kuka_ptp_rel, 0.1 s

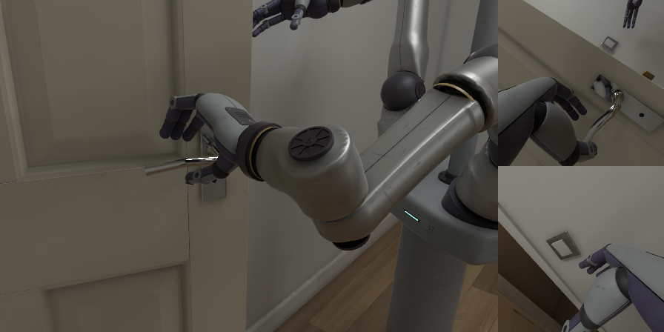R joints -26 -21 128 98 -36 -33, 394 -203 1164, 73 53 -44, 58 -81 -1, 106, tips 16 -12 136, 28 115 137, 6 116 138, -18 116 134. L joints 27 46 67 -110 -80 43, 657 295 1043, 49 -60 -63, -8 69 -72, 48, tips 17 -18 137, 25 -83 138, 5 -83 138, -14 -81 134. Camera 735 917 1282, -23 -90 -38, -97 24 2

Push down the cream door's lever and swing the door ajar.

R: PTP_REL {A1 0.06, A2 0.04, A3 -0.02, A4 -0.01, A5 0.05, A6 0.00}
L: PTP_REL {A1 1.23, A2 -2.28, A3 2.19, A4 -0.42, A5 -1.10, A6 -0.32}
L: GRIP(56.3)
